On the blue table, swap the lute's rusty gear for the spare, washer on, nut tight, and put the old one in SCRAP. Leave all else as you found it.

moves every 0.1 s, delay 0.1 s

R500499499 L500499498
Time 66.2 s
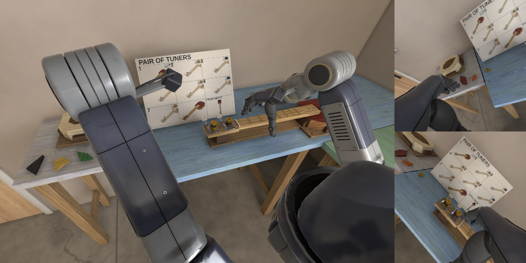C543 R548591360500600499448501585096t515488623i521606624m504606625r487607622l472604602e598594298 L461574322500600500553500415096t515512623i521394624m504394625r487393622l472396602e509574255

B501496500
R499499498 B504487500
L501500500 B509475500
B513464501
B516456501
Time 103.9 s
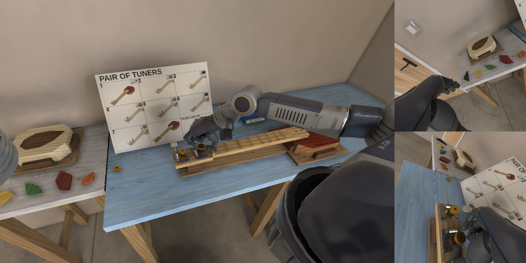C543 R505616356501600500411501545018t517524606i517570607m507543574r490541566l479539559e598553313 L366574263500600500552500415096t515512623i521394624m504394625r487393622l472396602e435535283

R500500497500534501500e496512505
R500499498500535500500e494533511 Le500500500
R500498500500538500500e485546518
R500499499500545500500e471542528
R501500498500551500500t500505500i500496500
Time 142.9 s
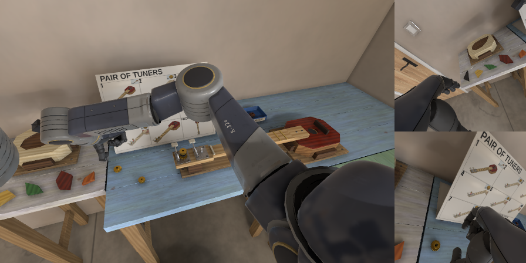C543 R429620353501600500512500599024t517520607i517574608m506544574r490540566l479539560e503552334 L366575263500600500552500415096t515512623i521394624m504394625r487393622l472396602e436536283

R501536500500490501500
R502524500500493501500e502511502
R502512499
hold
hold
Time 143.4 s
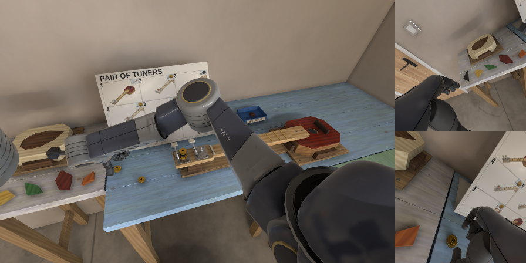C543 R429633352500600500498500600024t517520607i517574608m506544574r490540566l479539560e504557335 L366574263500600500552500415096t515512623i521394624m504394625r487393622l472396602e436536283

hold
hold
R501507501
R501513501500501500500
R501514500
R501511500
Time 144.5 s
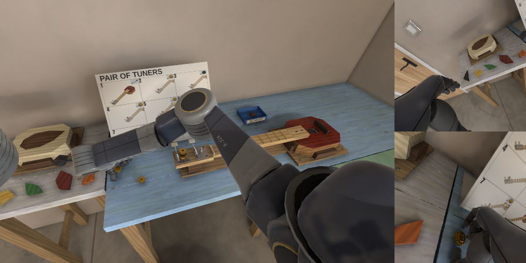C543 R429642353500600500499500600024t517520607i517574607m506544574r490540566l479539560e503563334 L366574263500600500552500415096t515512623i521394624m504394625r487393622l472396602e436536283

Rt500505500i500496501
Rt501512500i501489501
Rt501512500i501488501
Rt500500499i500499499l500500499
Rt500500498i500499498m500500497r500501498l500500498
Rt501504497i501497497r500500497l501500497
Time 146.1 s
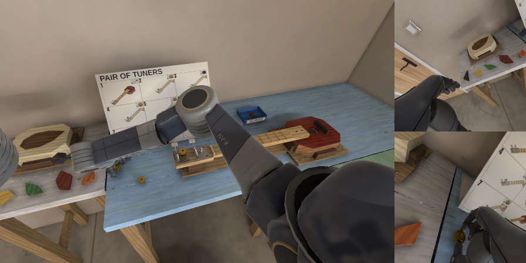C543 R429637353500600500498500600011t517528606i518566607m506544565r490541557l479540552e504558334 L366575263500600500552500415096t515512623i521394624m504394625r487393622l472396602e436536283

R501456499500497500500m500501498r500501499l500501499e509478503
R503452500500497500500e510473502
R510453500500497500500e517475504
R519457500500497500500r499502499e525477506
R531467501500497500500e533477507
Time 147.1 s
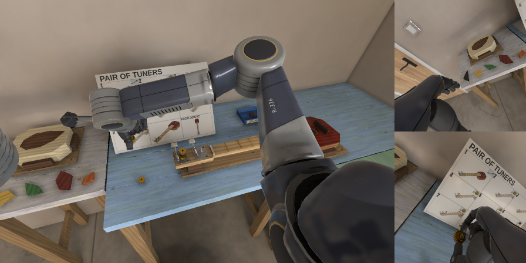C543 R456605354500600500486500599012t517528606i518566607m506545563r490543556l478542551e539537340 L366575263500600500552500415096t515512623i521394624m504394625r487393622l472396602e435536283

R549500502500497499500e553518500
R550500502499497499500e556524496
R549499502499497500500e556525490
R549499502500497500500e555518483
R549500501500497500500
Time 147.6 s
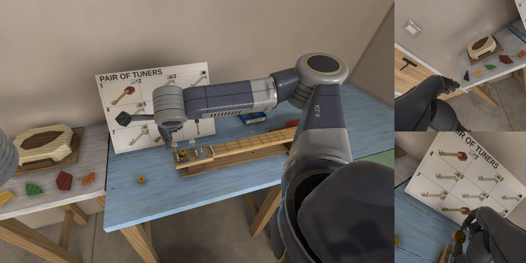C543 R483604355499600500480500598012t517528606i518566607m506545563r490543556l478542551e571548335 L366574263500600500552500415096t515512623i521394624m504394625r487393622l472396602e435536283

R547501501500497500500
R541509500500497499500
R533517500500497499500e532509475
R518520500500498500500
R505518500500498500500
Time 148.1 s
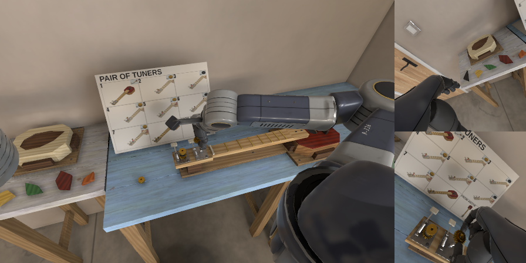C543 R505610356500600500474500597012t517528606i518566608m506545563r490543556l478542551e591554321 L366574263500600500552500415096t515512623i521394624m504394625r487393622l472396602e435536283

R500511499
hold
hold
hold
hold
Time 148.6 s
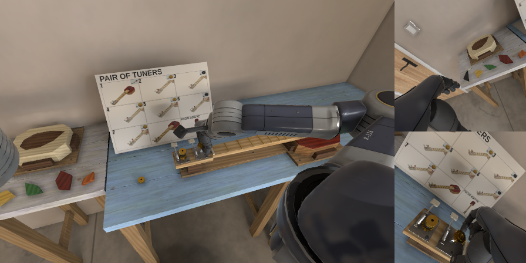C543 R506614356500600500473500596012t517528606i518566608m506545563r490543556l478542551e592556321 L366575263500600500552500415096t515512623i521394624m504394625r487393622l472396602e435536283

R500501500501501500500
R500504500501502500500
R499506499500502500500
R499507498
R500507499
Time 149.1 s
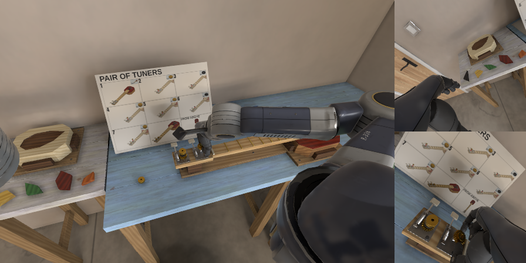C543 R505616356500600500475500597012t517528606i518566608m506545563r490543556l478542551e591557322 L366574263500600500552500415096t515512623i521394624m504394625r487393622l472396602e435536283

R500506499
R500504499
R500502499
R500502499
R500502499
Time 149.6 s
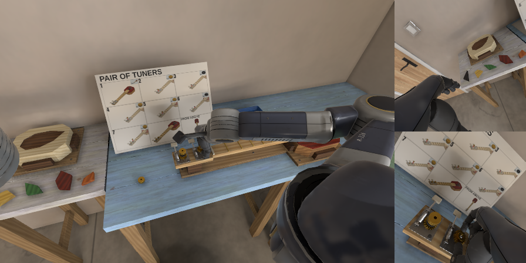C543 R505619356500600500475500597012t517528606i518566607m506545563r490543556l478542551e591559322 L366574263500600500552500415096t515512623i521394624m504394625r487393622l472396602e435536283

hold
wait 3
R501500499
R501499498
hold
R499498499
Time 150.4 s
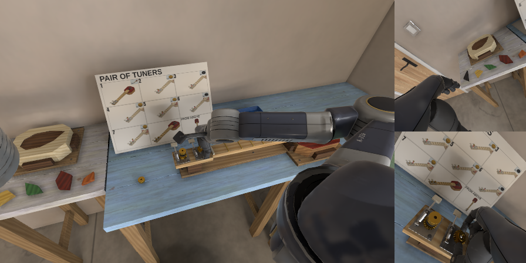C543 R506619356500600500475500597012t517528606i518566607m506545563r490543556l478542551e591559322 L366575263500600500552500415096t515512623i521394624m504394625r487393622l472396602e435536283

R498498499
R499499499
R500500499
R500501499
R500501499
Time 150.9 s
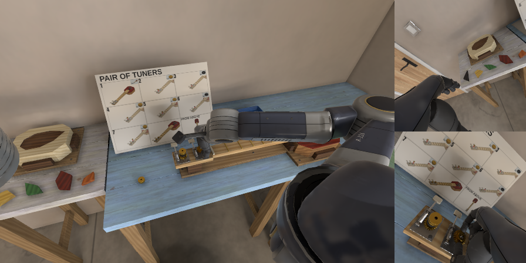C543 R505619356500600500475500597012t517528606i518566607m506545563r490543556l478542551e591559322 L366574263500600500552500415096t515512623i521394624m504394625r487393622l472396602e435536283

R500502499
R501501499
R501499499
R500499501
R500499501
R502498500
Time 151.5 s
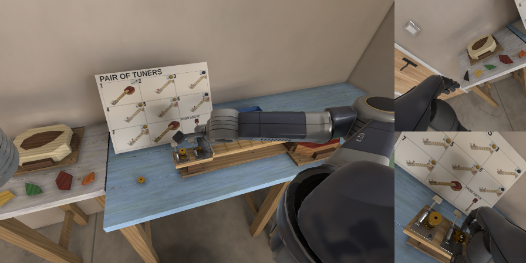C543 R505619356500600500475500597012t517528606i518566607m506545563r490543556l478542551e591559322 L366574263500600500552500415096t515512623i521394624m504394625r487393622l472396602e435536283

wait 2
R501500499
R501501499
R500501499
R501502499
R501502499
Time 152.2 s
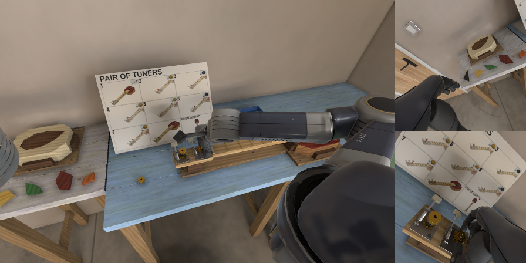C543 R506619357500600500475500597012t517528606i518566607m506545563r490543556l478542551e591560322 L366574263500600500552500415096t515512623i521394624m504394625r487393622l472396602e435536283

R501502499
hold
hold
R500500499
R500500499
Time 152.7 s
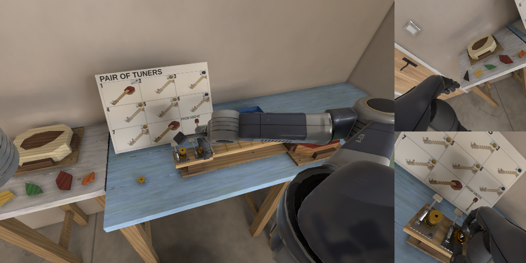C543 R506620356500600500475500597012t517528606i518566607m506545563r490543556l478542551e591560322 L366575263500600500552500415096t515512623i521394624m504394625r487393622l472396602e435536283

R500501499
hold
R500501499
hold
R500501499
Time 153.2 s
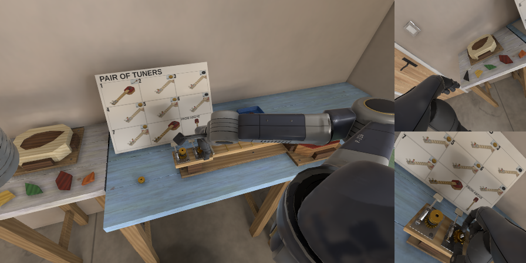C543 R506621356500600500475500597012t517528606i518566607m506545563r490543556l478542551e591561322 L366574263500600500552500415096t515512623i521394624m504394625r487393622l472396602e435536283

hold
R501501499
hold
R500501499501500499500
hold
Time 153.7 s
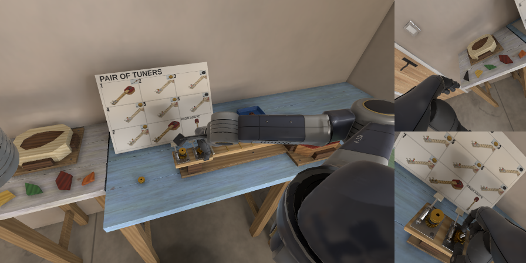C543 R506621356500600500475500597012t517528606i518566607m506545563r490543556l478542551e591561323 L366575263500600500552500415096t515512623i521394624m504394625r487393622l472396602e435536283

R500501499
hold
R500501499
R500502499
hold
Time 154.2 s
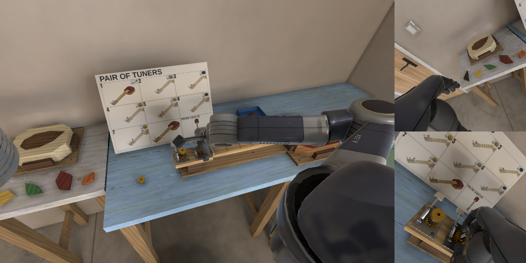C542 R505622357501600501475499597012t517528606i518566607m506545563r490543556l478542551e590562323 L366574263500600500552500415096t515512623i521394624m504394625r487393622l472396602e435536283

hold
hold
hold
R500501499
hold
hold
hold
R500500499
hold
R500499499
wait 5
R500499499t501505499i501495498
Rt500502499i500498499
Rt500499500i500501500
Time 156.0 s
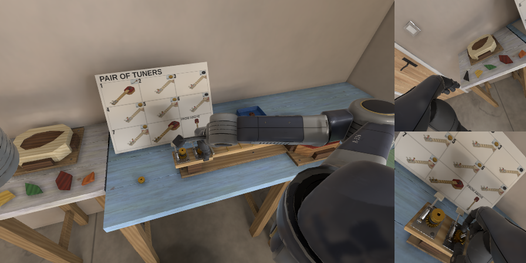C543 R505622356501600501475499597012t517528607i518566607m506545563r490543556l478542551e590561323 L366574263500600500552500415096t515512623i521394624m504394625r487393622l472396602e435536283

Rt500498500i500502500
Rt500496501i500503500
Rt499495501i499504500
R500499499t499493501i499506500m500499505r500498504l500499504
Rt499494500m500499506r500499503l500499503
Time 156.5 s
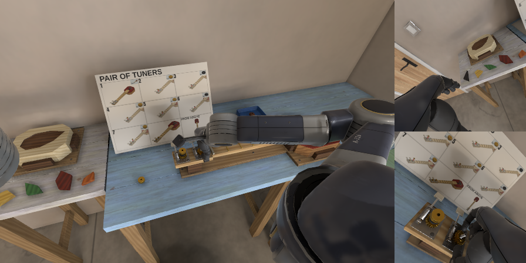C543 R505622356501600501475499597021t517522607i517571608m506545564r490543557l478541552e590561323 L366574263500600500552500415096t515512623i521394624m504394625r487393622l472396602e435536283

Rt500496499m500500506r500498507l501498506
Rt500498499m500500506r500499504l501500503
Rt500501499m500500505r500500504l500500503
Rm500499504r500500502l500500502
Rr500500502
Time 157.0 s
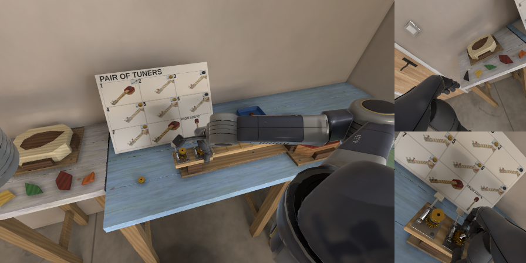C543 R505622356501600501475499597024t516520606i517574608m506543573r490541564l478540558e590561323 L366574263500600500552500415096t515512623i521394624m504394625r487393622l472396602e435536283

Rr500500502
Rl501500501
R500498499r500499501
R500492499l501499501
R500485499
R500481499
R501479499500498500500
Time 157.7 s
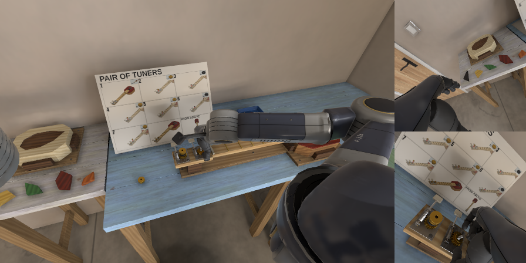C543 R505617356501600501475499597024t516520606i517574608m506543574r490540566l479539560e590559322 L366574263500600500552500415096t515512623i521394624m504394625r487393622l472396602e435536283

R501474498500492500500e507484492
R502470495500488500500e512481487
R508475486500486500500
R514484478500485501500
R513492478499488501500
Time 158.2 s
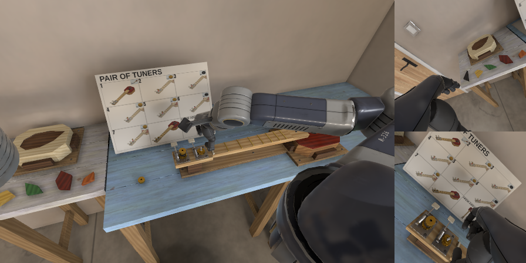C543 R508604352501600501457500590024t516520606i517574608m506543574r490540566l479539560e599553312 L366575263500600500552500415096t515512623i521394624m504394625r487393622l472396602e435536283

R509496484499492500500
R504499492500496500500
R501500497
hold
hold
